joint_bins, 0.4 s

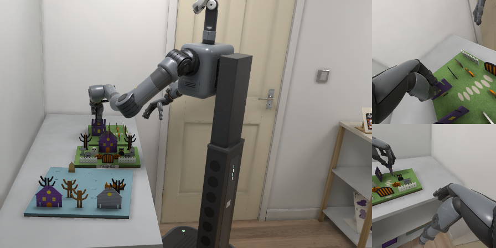R joints 26 72 -59 114 -135 27 -108, 431 -110 77, -10 52 -85, 99 2 -10, 96, tips 17 -13 122, 29 106 123, 6 107 125, -18 107 121. L joints 19 48 -34 101 59 -50 -12, 579 191 90, 3 -4 -100, -70 71 -5, 0, tips 17 -39 123, 24 -52 125, 6 -52 124, -14 -43 56. Torso joints 808. Base. Camera -811 1639 764, 47 -82 -32, -85 -52 9

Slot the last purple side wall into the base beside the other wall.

128 128 128 128 128 128 128 255 128 128 128 128 128 128 128 128 128 128 128 128 128 126 127 125 127 129 127 1 128 128 128 128 128 128 128 128 128 128 128 128 128 128 128 128
